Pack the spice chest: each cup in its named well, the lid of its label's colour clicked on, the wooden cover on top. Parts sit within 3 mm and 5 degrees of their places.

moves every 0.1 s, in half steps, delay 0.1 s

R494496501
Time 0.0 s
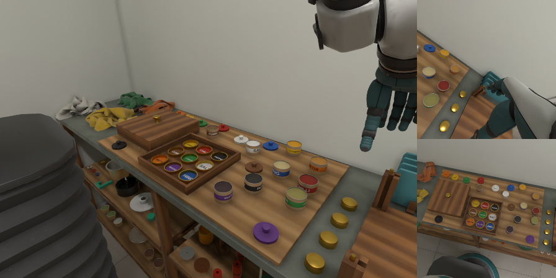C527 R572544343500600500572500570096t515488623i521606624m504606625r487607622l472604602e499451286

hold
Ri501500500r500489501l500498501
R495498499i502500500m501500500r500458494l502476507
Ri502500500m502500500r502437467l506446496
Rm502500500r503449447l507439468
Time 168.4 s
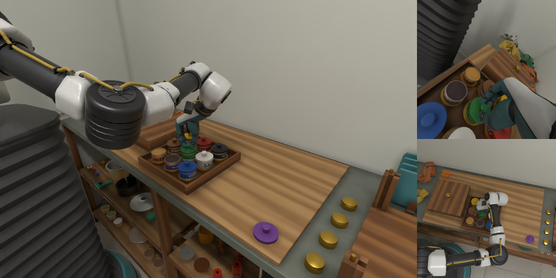C527 R481591424500600500419500558011t515532625i524560626m506558625r489543556l478542551e456534349

Rt500496500i500504500m501504500
Rt500492500i500508500m500509500r500499501l500499501
R497492499t500488499i500512499m500513500r500500503l501498504
R497478502499502498500i500508499m500510500r500499505l501499503
R495464512499504498500t500496500i500504500m500505500r501497505l501498505
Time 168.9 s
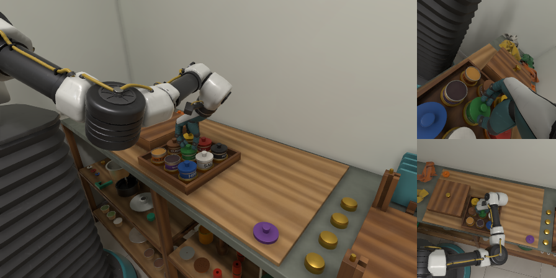C527 R481589424500600500419500559034t515522624i524571625m507570625r490542559l478541554e457533349

R490466538500512500500t500501500r500498505l500500503
R485474566500522500500i500499500r500499504l500500503
R481484587500532500500t500502500r500501503l500500502
R480488597500534500500r500500502
R478492603500536500500r500500502
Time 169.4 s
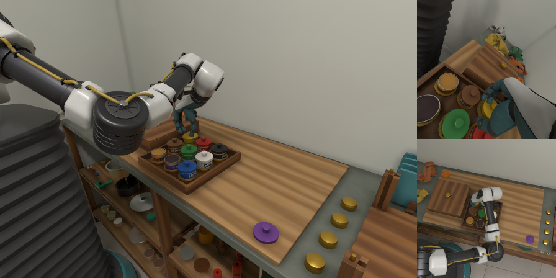C527 R477584445500600499436500577033t515523624i524570625m507571625r490541565l478540558e454545360

R478496603500536500500l501500501
R478496603502536499500
R477496601501536497500
R479498600499536498500l500499501
R479498600500536500500
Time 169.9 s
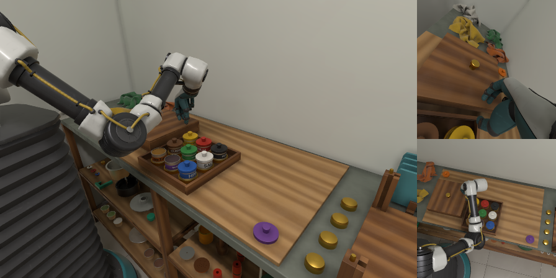C527 R472584469499600499461500592033t515523624i524570625m507571625r490541566l479539559e441562388

R477498601501536497500
R479498600501536497500
R479498600501534497500
R479498600501534497500
R479498600501536497500
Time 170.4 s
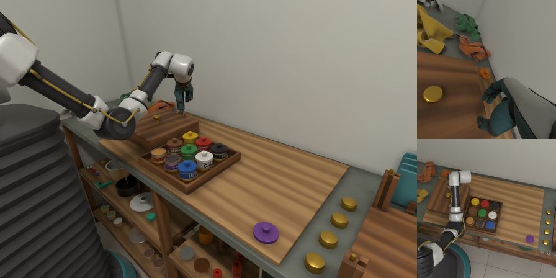C527 R467584497499600500493500600033t515523624i524570625m507571625r490540566l478539560e424563417

R481498599501536497500
R481502599501536497500
R480508597501536497500
R480516597499536498500
R482524593499534498500
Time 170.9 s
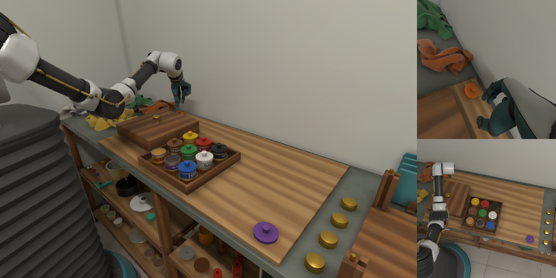C527 R462585524499600499526501596033t515523624i524570625m507571625r490540566l478539560e412552438

R486534575501528497500
R490542554502520496500
R495540528502512499500
R499532510502506499500
R500520500
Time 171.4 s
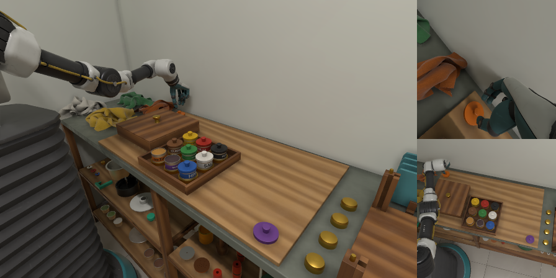C527 R460595537499600500541501591033t515523624i524570625m507571625r490540566l478539560e410540447

hold
hold
hold
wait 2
R500498496
hold
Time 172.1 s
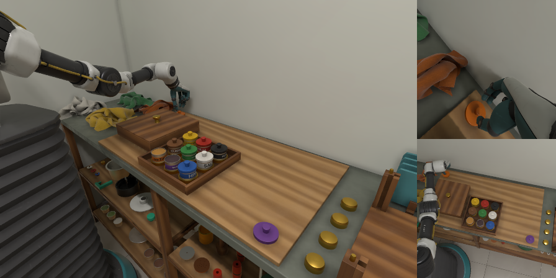C527 R460596537500600500542500591033t515523624i524570625m507571625r490540566l478539560e410540447

hold
hold
R496508498t500504500i500496500m500495500
R494520497
R494524497t500504500i500496500m500495500
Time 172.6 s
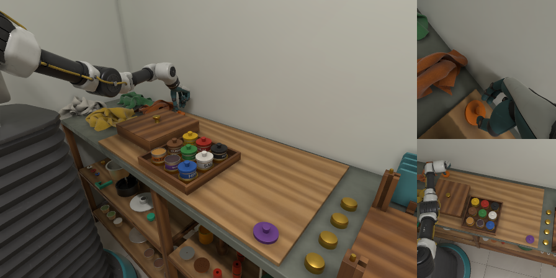C527 R460599537500600500542500591027t515526624i524568625m507568625r490540566l478539560e410541446

R496518498t500503500i500496500m500495500
R497508499t500503500i500496500m500495500
R496502498t500503500i500496500m500495500
R496500498t500504500i500496500m500495500
Ri500496500m500495500
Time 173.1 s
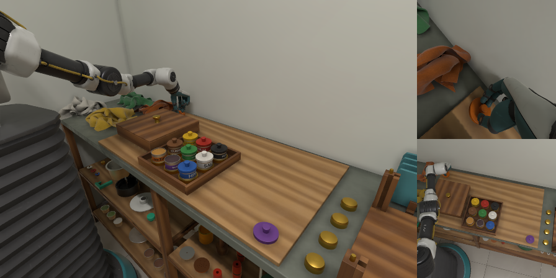C527 R460602537500600500542500591016t515530624i524562625m507560625r490540566l478539560e410540447

Rt500504500i500496500m500495500
Rt500499500i500496500m500501500
Ri500495500
Rt500503499i499499500m499498499
Rt501510498i499498499m499494498r500500498l501501498
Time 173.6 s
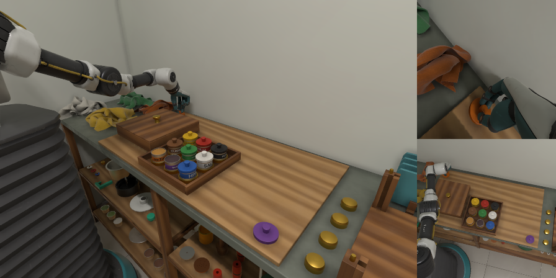C527 R460602537500600500542500591014t515529624i524557626m507560625r490540566l478539560e410540447

Rt501511498r500500497
R497494499l501500497
R498478497t500509497i499496498m500495498r500500497l501500497
R497458495t500510497i499495498r500500497
R496438481r500500497l500500498
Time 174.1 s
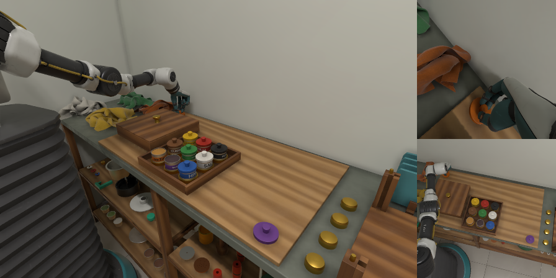C527 R460600536500600500542500591011t516532624i524559625m506557625r490540563l479539556e410542446

R496428465r500500497l500500498
R495434443t501511497i499495498m500494498l500500498
R496446429t501512496i499494498r500501497l500501498
R497460414498502501500t501514496i498493498m500493497l500501498
R495470404498504501500r500501498
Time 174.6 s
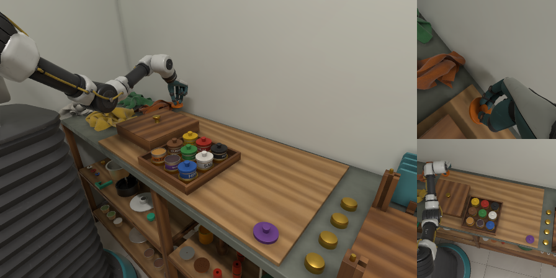C527 R459584523500600501542499591010t516533624i524558625m506557625r490541558l479540553e406556436

R495482395498508501500r500501498l500501499
R496490389498512501500
R494494390498516501500
R494496390498518501500m499493497r499501499l500501499
R495498392497522499500
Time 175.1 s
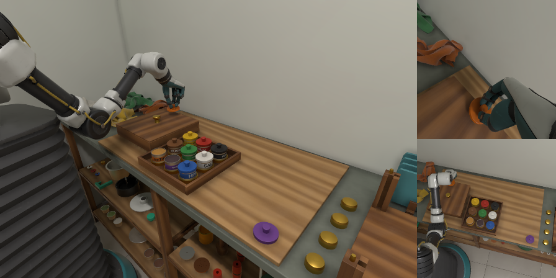C527 R458581495500600501551500586010t516532624i523558625m507557625r490542556l478541552e402571418

R496498389497526499500
R495498392500530500500
R495498392500532500500
R496498394498534501500
R497498398498536501500
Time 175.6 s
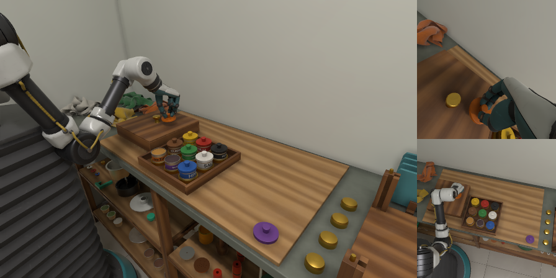C527 R457581464500600501573500568010t516533624i523558625m506557625r490542556l478542551e400580398

R494498406498536501500
R496498412497536499500
R496498417497538499500
R496500421500538500500
R496500426500536500500t500513496r500501500
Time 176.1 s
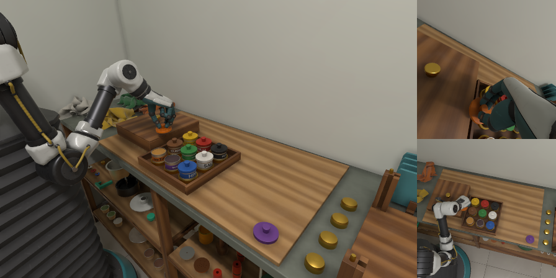C527 R456581440500600500592500540010t516533624i523558625m506557625r490542556l478542551e398583380

R497500428498536501500
R496500438497532499500
R496502449499528498500
R497504463500522500500
R498504476498514501500
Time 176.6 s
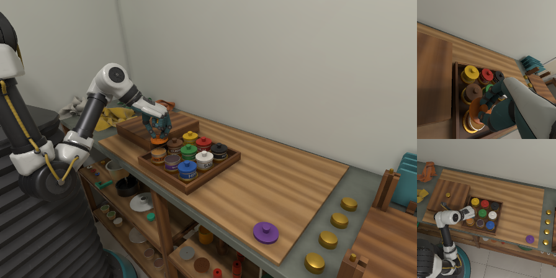C527 R456582425500600500599500515010t515533624i523558625m506557625r490543556l478542551e399582366

R499504487498508501500
hold
hold
hold
hold
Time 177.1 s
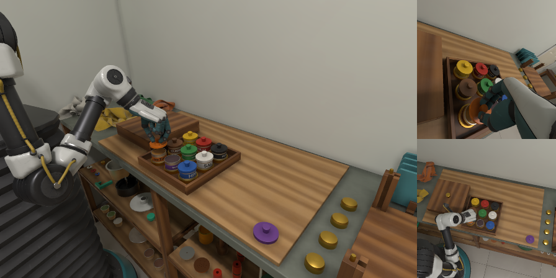C527 R456583423500600500600500509010t515533624i523558625m506557625r490543556l478542551e399581364

hold
R497498506
hold
hold
hold
R495506499t499513496i499494498
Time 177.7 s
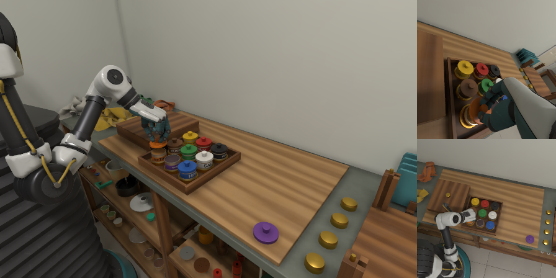C527 R456583423500600500600500510010t515533624i523558625m506557625r490543556l478542551e398582365

R492516498
R493520500
R497520502
R498518501
R498516501
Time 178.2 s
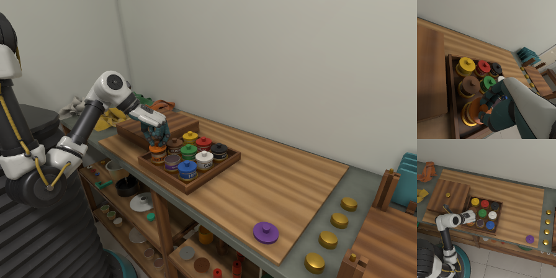C527 R455589423500600500600500510010t515533624i523558625m506557625r490543556l478542551e394582362

R498514501
R498514501
R498516501
R497520502
R498526501
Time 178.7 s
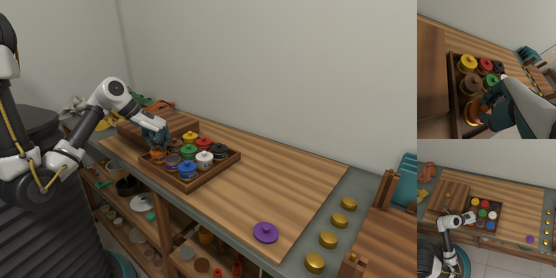C527 R455591423501600501600499510010t514533624i523558625m506557625r490543556l478542551e393581361

R498530501t502514496
R498532501
R498530501
R498518501
R498504501
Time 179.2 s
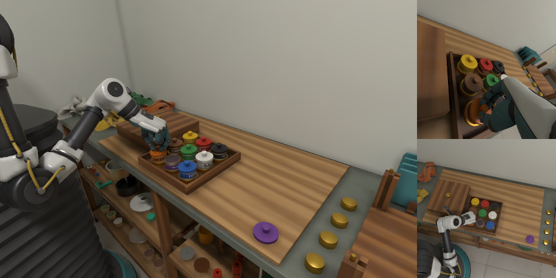C527 R455591423500600501600500510010t514533624i523558625m506557625r490543556l478542551e394581360

R498494501
R497486502
R497484502
hold
hold
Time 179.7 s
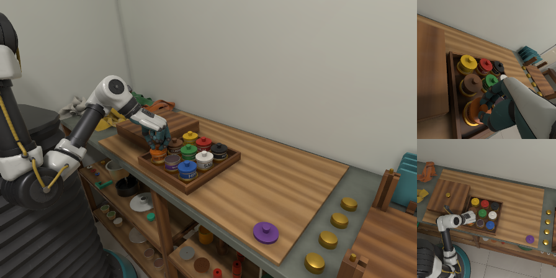C527 R455590423499600500600501510010t515533624i523558625m506557625r490543556l478542551e394582362

hold
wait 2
R498502501t500507498i500497499m500497499
R498506501t500499500i500499500m500499500
R498506501t500498500i500502500m500502500
Rt500496500i500504500m500504500
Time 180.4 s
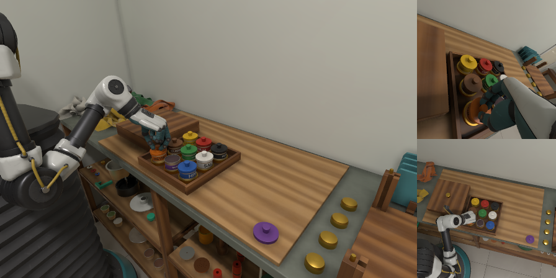C527 R455591423500600500600500510012t515531624i524559626m506557626r490543556l478542551e393581361

Rt500491500i500512500m500513500r500499502l500499501
R498492504t500491500i500512500m500514500r500500504l501497503
R497476502t500495500i500508500m500509500r500499504l500499504
R498458501i500502500r500497504l501499506
R498448501r500497504l501499505
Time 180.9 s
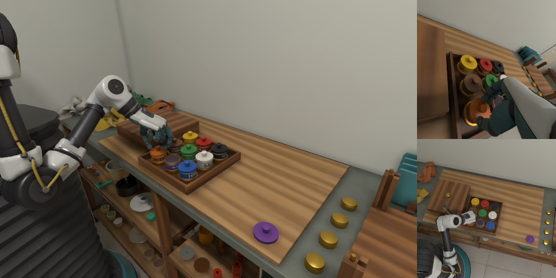C527 R455588423500600500600500510034t515522624i524572626m506571626r490542560l478540554e395582363

R499446503r500499504
R499464503r500501503l500500502
Rr500500502
Rr500500502l500500501
R496498500
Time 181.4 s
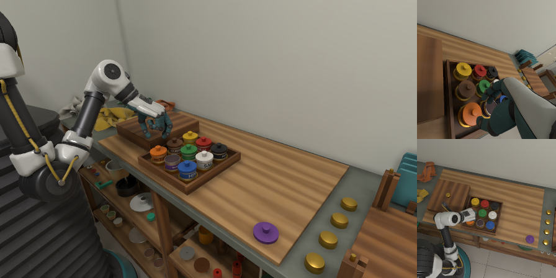C527 R455579423500600500600500510034t515522624i524571626m506571626r490540565l478539559e400582367

hold
B500500499
B496503490
B489507473
B483511456
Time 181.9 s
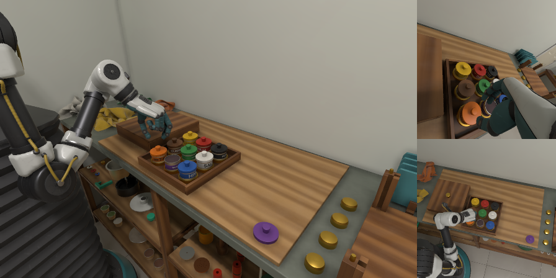C527 R455580420499600500600501507034t515523624i524571626m506571626r490540566l478539560e396582365

B479514444
B477516440
B479515445
B483512456
B490507472
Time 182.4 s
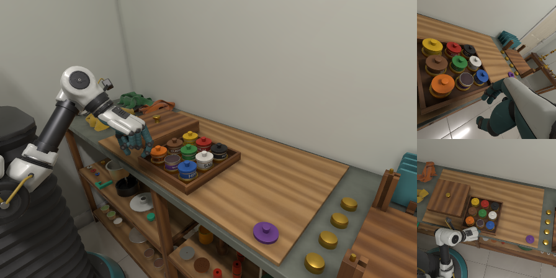C527 R443579389500600500599500486034t515523624i524571626m506571626r490540566l478539560e376582349

hold
hold
hold
hold
hold
